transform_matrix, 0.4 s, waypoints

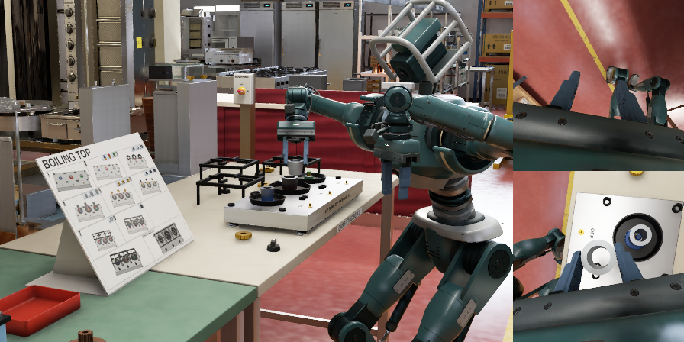R 352 -172 995, 25 45 -85, 88 -48 0, 46. L 383 362 1013, 0 1 -100, 0 -100 -1, 53. Base. Camera 1354 1698 1362, -42 -89 -18, -91 42 0
right matrix: 0.411 0.875 0.254 0.352 0.748 -0.483 0.454 -0.172 0.520 0.003 -0.854 0.995; gripper: 0.046
left matrix: 1.000 0.001 0.000 0.383 0.001 -1.000 0.007 0.362 0.000 -0.007 -1.000 1.013; gripper: 0.053
base: 0.000 0.000 0.000

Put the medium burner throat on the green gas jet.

right matrix: 0.415 0.874 0.253 0.353 0.749 -0.486 0.451 -0.170 0.517 0.003 -0.856 0.995; gripper: 0.036
left matrix: 1.000 0.001 -0.001 0.384 0.001 -1.000 0.004 0.363 -0.001 -0.004 -1.000 1.012
base: -0.007 -0.010 -0.037
